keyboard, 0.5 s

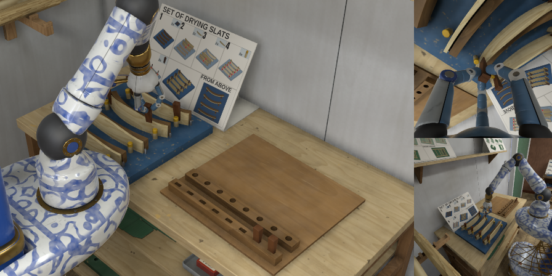R -163 1097 1607, 7 98 17, 39 -19 90, 15, tips 0 -12 144, 15 6 145, -16 6 145. Base. Camera 1240, 1 60 80, 100 -2 0

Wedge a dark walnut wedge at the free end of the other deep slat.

> d14 f22 s1 x15
